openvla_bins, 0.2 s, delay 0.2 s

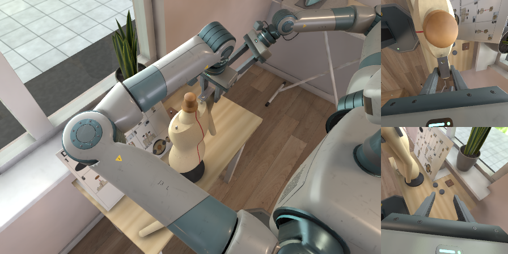R 153 -225 999, -68 55 49, -24 -79 56, 59. L 67 -107 812, 3 33 94, -79 -57 23, 39. Base. Camera 948, 4 -58 -81

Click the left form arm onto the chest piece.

128 128 128 128 128 128 117 127 130 131 128 128 128 59 128 128 128
